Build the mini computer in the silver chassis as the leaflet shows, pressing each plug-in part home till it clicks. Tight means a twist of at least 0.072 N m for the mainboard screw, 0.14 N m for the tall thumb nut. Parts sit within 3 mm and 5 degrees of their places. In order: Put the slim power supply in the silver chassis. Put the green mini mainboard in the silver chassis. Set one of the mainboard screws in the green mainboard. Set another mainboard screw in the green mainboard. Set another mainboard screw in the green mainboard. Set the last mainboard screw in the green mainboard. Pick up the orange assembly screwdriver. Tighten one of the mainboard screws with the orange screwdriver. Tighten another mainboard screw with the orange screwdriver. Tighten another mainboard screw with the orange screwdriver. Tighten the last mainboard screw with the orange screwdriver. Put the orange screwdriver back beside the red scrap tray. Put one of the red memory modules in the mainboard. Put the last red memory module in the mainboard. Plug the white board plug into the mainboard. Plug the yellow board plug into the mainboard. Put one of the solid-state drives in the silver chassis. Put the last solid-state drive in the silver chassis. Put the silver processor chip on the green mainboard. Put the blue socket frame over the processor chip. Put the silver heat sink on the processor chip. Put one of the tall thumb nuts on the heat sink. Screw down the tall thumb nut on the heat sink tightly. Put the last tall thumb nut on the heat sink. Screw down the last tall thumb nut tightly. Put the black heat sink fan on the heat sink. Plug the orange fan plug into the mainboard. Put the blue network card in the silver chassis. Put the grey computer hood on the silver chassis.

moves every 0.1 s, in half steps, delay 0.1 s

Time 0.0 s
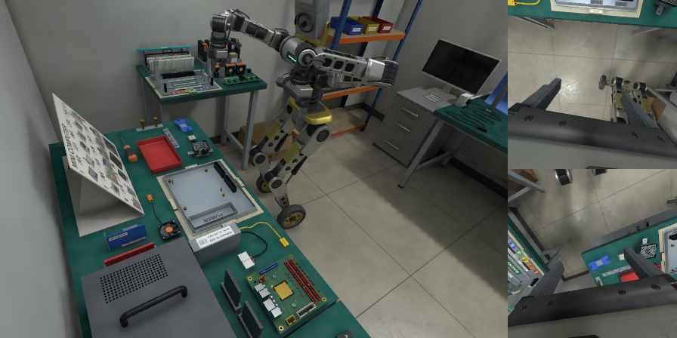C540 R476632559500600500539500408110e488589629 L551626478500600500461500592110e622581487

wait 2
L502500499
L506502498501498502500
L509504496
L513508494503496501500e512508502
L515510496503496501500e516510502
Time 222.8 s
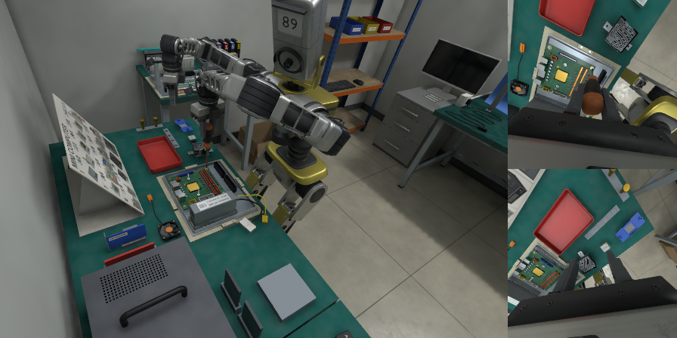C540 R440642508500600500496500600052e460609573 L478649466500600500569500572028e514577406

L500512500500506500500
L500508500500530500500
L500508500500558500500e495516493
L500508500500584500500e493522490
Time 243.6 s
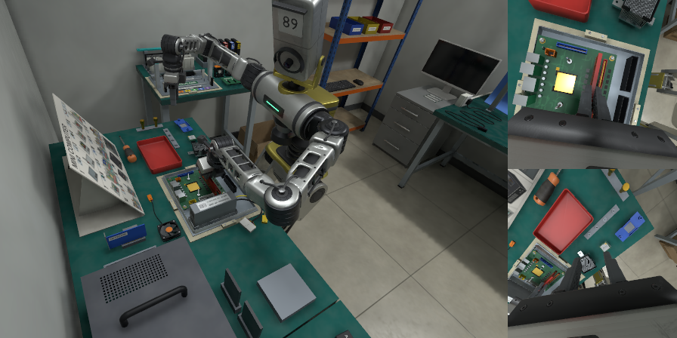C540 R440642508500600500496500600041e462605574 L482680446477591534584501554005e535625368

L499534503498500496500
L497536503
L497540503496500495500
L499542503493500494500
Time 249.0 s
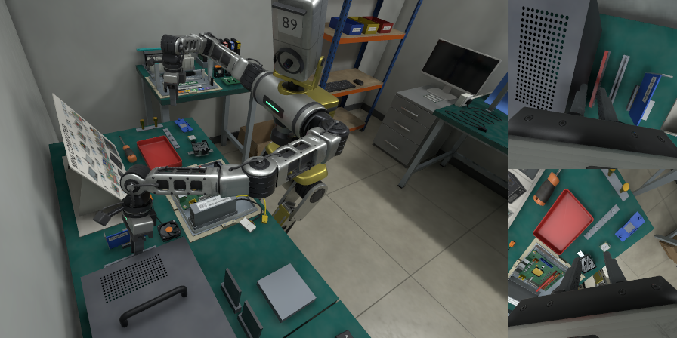C540 R440642508500600500496500600041e462604575 L446675356496595469444524579020e519616380

hold
hold
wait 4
L500516500
L500530500500498500500
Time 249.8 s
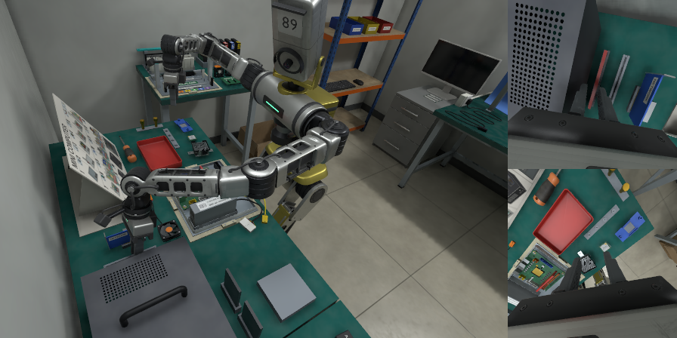C540 R440642508500600500496500600041e462604575 L446676356496595469444524579020e519617380

L500542500e499514507
L500542500
L500534500
L500524500
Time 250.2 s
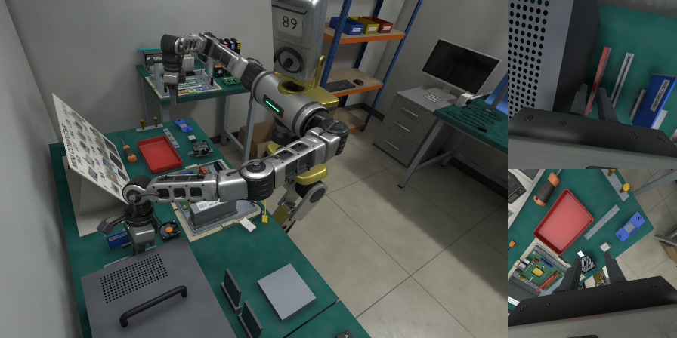C540 R440642508500600500496500600041e462604575 L446684356496595469443524579020e518620381

L500512500
hold
L500502500500500500497
L500502500500500500496
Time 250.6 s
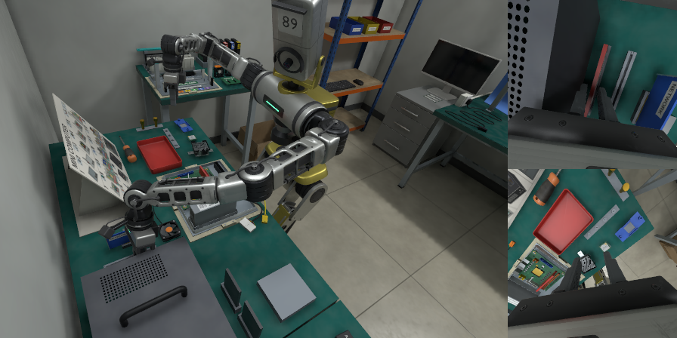C540 R440642508500600500496500600041e462604575 L446686356496595468444524579018e518621382

L500500500501500502497
hold
L500502500500500500497
hold
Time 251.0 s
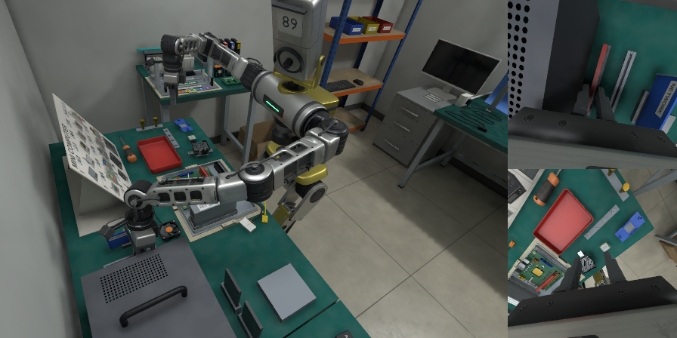C540 R440642508500600500496500600041e462604575 L446686356496595469444524579011e518621381

L500502500500500500497
hold
hold
hold
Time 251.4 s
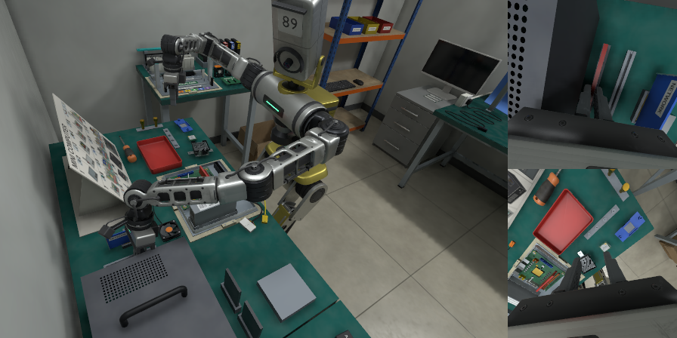C540 R440642508500600500496500600041e462604575 L446686357496595469444524579008e518621382

L501494497
L500486496499498503500
L500482496
L500482496498498501500
